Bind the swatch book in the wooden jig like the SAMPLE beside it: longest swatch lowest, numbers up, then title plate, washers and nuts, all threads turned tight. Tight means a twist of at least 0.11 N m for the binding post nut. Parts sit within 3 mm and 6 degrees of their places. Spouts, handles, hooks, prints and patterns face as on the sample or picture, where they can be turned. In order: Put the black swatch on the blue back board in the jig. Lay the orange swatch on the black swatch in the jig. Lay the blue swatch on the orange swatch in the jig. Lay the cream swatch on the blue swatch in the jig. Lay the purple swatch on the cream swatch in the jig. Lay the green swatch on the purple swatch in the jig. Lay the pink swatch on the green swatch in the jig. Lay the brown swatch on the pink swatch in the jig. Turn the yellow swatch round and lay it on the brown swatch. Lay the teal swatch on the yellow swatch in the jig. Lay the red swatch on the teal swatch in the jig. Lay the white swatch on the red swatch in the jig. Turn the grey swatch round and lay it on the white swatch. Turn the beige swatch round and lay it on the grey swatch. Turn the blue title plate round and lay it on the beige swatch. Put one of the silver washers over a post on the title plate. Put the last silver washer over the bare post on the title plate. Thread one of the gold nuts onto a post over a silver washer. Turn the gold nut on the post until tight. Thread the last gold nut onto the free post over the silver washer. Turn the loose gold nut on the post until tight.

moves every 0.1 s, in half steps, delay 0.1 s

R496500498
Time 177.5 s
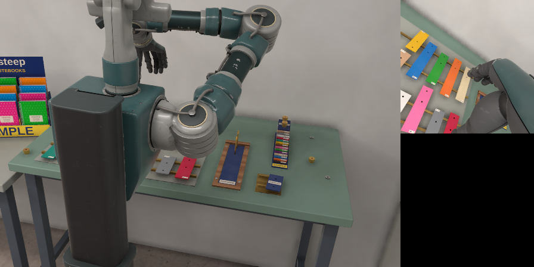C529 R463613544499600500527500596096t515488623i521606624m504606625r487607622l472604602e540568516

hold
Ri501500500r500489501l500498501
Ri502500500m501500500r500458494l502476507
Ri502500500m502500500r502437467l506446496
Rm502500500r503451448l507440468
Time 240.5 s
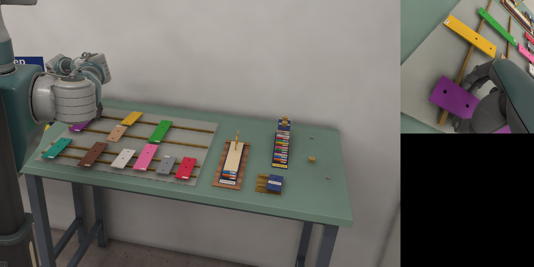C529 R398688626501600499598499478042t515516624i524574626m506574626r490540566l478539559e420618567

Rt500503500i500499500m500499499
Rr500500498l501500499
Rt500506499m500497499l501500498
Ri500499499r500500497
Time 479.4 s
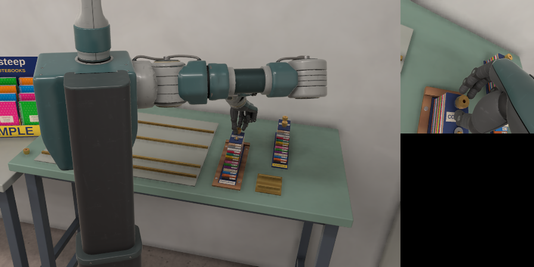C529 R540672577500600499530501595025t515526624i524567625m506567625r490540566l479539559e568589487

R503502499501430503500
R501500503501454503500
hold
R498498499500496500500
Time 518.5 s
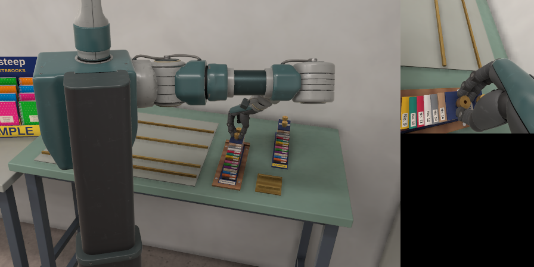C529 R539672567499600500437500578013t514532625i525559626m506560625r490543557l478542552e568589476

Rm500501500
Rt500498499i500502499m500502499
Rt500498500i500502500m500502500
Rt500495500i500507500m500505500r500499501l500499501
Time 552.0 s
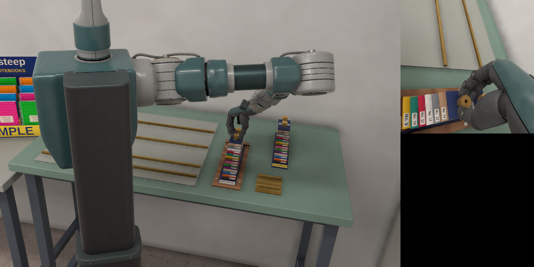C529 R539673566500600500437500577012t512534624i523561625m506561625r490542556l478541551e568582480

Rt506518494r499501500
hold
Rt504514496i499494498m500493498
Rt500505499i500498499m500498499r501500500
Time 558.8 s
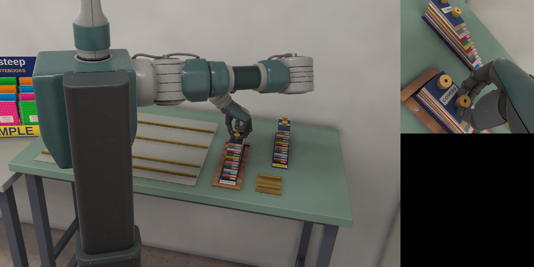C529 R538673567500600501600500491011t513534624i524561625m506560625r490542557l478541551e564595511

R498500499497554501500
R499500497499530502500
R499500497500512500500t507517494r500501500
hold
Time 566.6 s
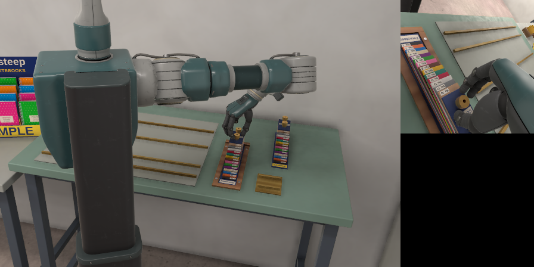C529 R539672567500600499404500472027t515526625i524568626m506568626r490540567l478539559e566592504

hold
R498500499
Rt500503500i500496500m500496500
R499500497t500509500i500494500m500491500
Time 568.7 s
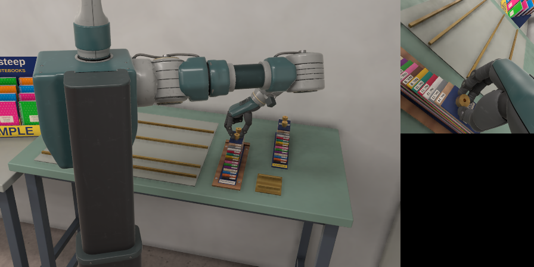C529 R539673568500600500400500507010t512534623i524561625m506559624r490541557l478542551e567588497

R497500497501520498500t508520492e503498482
R497498497500526500500
R499498497500524500500
R499500497500516500500
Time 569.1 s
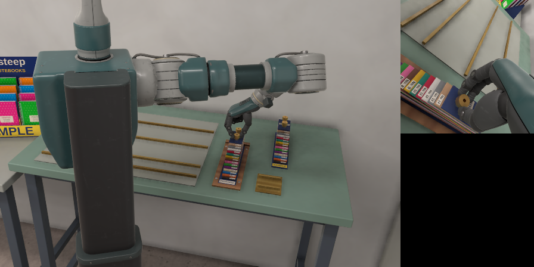C529 R539673568500600500402500521010t512534623i524561625m507559624r490543556l478542551e568587493

Rt510521492i497487495
hold
hold
R499498497500510500500
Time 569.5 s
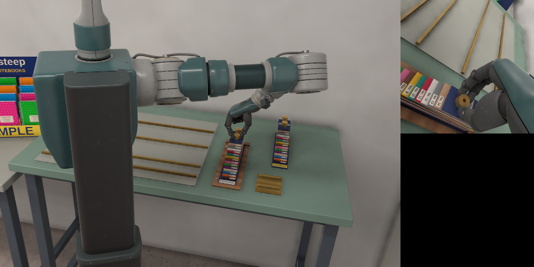C529 R539673568500600500403500526010t512534623i524561625m507558624r490543556l478542551e568587493

R499498497500522500500
R497500497500526500500t511521492
R497498497500524500500
R499498497500516500500
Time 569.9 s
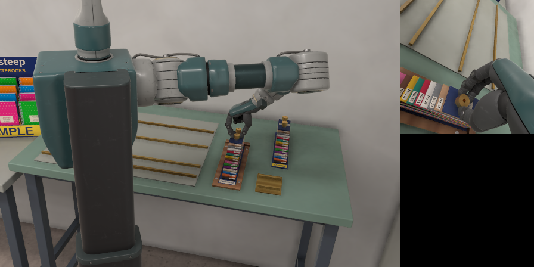C529 R539673568500600500408500539010t512534623i524561625m507558624r490543556l478542551e568585489

Rt512521492
hold
hold
R496500498500512500500
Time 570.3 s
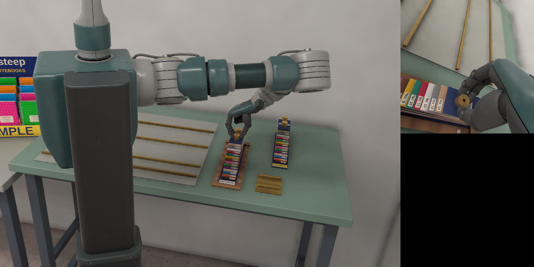C529 R539673567500600500410500543011t514534624i524562625m507558624r490543556l478542551e568584489

R496500498500522500500
R497498497500526500500t511522492i497486495m499493497
R497498497500524500500
R498500499501516498500
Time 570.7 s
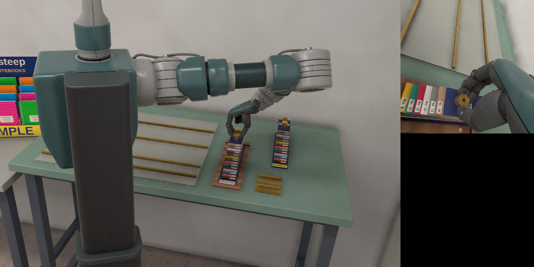C529 R539673567500600499417500556011t514534624i524562625m507558624r490543556l478542551e568582486

hold
hold
Rt511522491i497484494m499495498
Rm500498499
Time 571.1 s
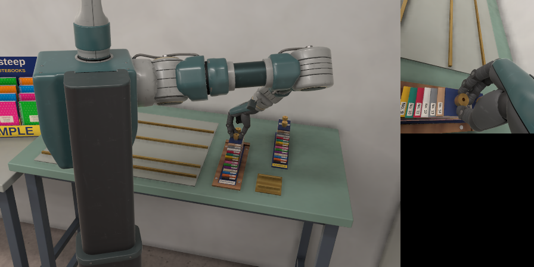C529 R540673568500600500420500560007t516536624i524564626m506553622r490543556l478542551e568582486

R495500496t509520492i496481493m500502501
Rt508517493i496482493m500498498
hold
Rt506512496i498487496m500498499
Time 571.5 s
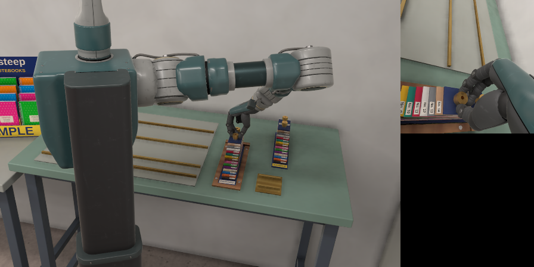C529 R539673568500600500420500560007t517536623i523564626m506552621r490543556l478542551e568582486

Rt502504499i500496499m500501501
Rt500499500i500501500m500503502
Ri500501500m500504502
Rt501498500i500502500m500504501
Rt501498500i500502500m500504501
Rt500494500i500505500m500511501r500499502l500499501
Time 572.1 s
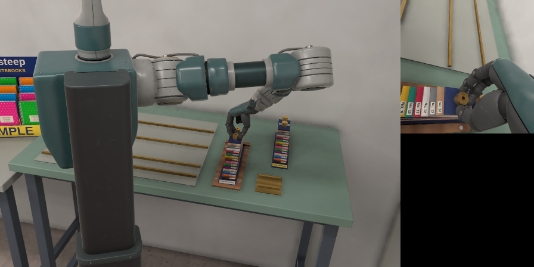C529 R539673568500600500420500560013t516533624i524567626m506555623r490543556l478542551e568582486

Rt499493501i500503500m501514502r500498504l501498503
Ri500500499m501512502r500499503l501498506
Rm500504501r500499506l500500504
Rl500500502
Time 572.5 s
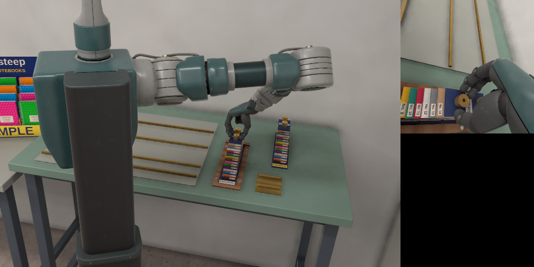C529 R539673567500600500420500560028t516526624i523569625m506569625r490541560l479540555e568582486

Rr500499505l500500502
Rr500500502
Rr500500502l500500502
hold
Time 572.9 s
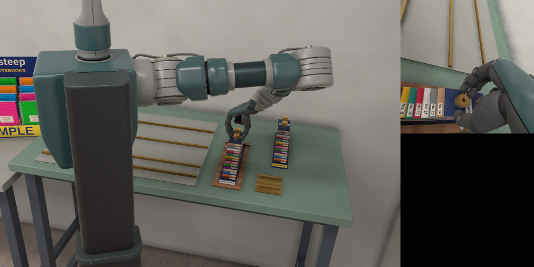C529 R539673568500600500420500560028t515526625i523569625m506569625r490540565l478540558e568582486

R497498497500496500500i500499500e502512496
R496496494500478500500e501516507
R496494494500456500500l501499501
R495494496500434500500
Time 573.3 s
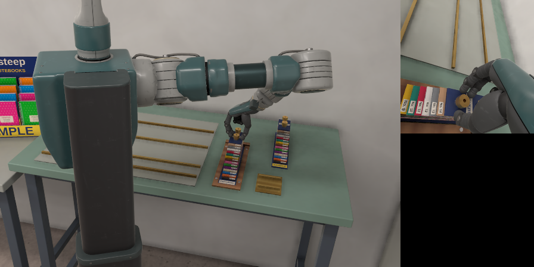C529 R539673567500600500411500546027t515526625i523568625m506569625r490540566l479539559e568584488

R496496500500420500500
R497500501500414500500
R497502501500416500500
R498502499500430500500
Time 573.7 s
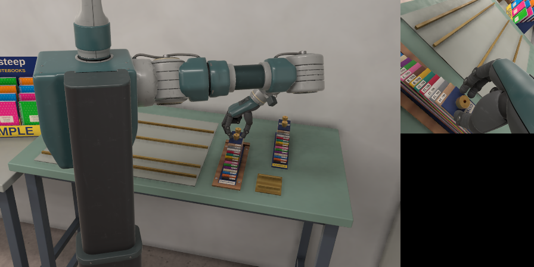C529 R539673567500600500401500485027t515526625i523568625m506569625r490540566l479539560e567590500

R499500497500448500500
R497498497500472500500
hold
R499500497
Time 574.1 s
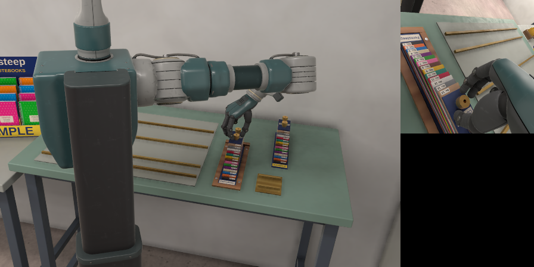C529 R539673567499600500408499462027t515526625i523568625m506569625r490540566l479539560e565593506

hold
hold
hold
Rt500504500i500498500m500497500
Rt500506500i500492500m500492500
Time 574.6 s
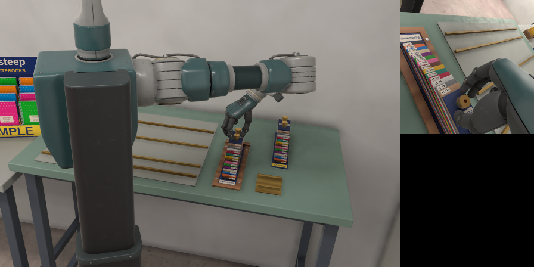C529 R539673567499600500408499462026t515527625i523567625m506568625r490540566l479539560e565593506

Ri500490500m500490500
Rt500505500i500496500m500496500
Rt500501500m500498500
Rt500510497i499496499m500497499r500500499l500500499
Rt501518494i499491497m500493497r500500497l500500497
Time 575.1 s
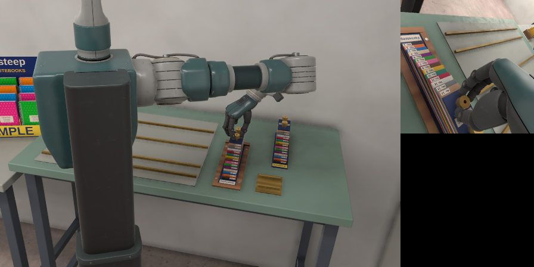C529 R539673567499600500407499462014t515532624i524562626m506561625r491540566l479539559e565593506

Rt502523491i498488496m500490495
R499498497501504498500r500500497l501500497
R499500497501522498500t502515495i498491497m500493497r500500497l501501497
R497500497500538500500i498490497
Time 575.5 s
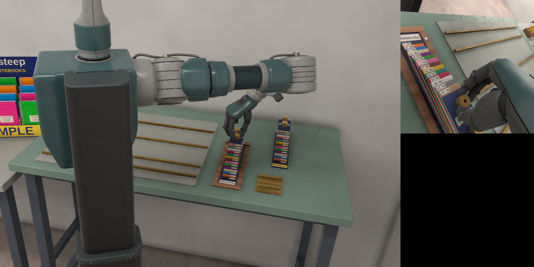C529 R539673567500600500405500468012t515533624i524561625m506559625r491540562l479539555e566592504

R500500496500544500500r499500497l500500498
R499500497500542500500t504516495r499500497l500500498
R498500499500526500500
Rt506517495m499492497r500501498l500501498
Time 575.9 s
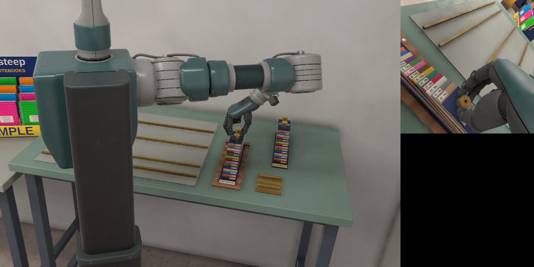C529 R539673567500600500400500496012t513533624i524560625m507560625r490540559l479540553e567589499

R498500499t506518494m499491496r500501498
Rt506521493i498490497m499490496l500501499
R498500499500502500500t506522492i498489496m500489495r500501499l500501499
R498500499500512500500
R498500499500522500500r500502499
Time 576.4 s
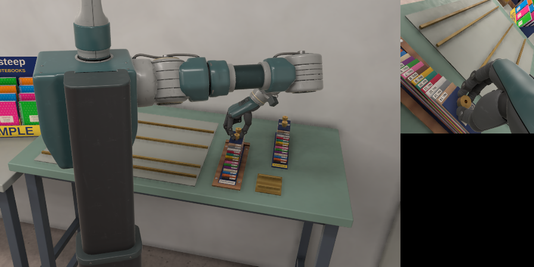C529 R539673567500600499400500499011t514533624i524559625m507560625r490541557l478541551e567589498

R499500497500526500500e504496480
R499500497500524500500
hold
Rt508523491
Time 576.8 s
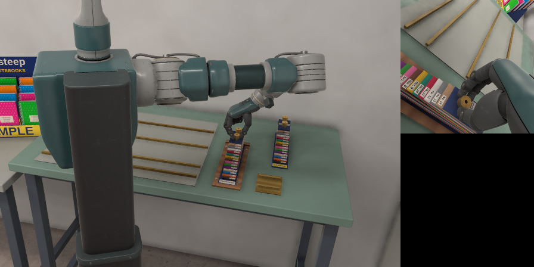C529 R539673567500600499401500514011t513533624i524558625m507560625r490543556l478541551e568588495

R498500499501502498500
hold
Rt509522492
R498500499500502500500
R498500499500512500500
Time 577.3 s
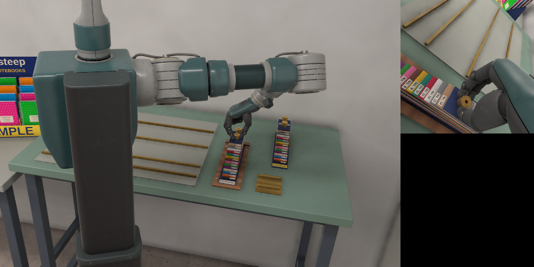C529 R539673567500600500401500515011t513533624i524558625m507561625r490543556l478541551e568588494

R498500499500522500500
R498500499502526501500t510523492
R498500499502524501500
R498500499500514500500
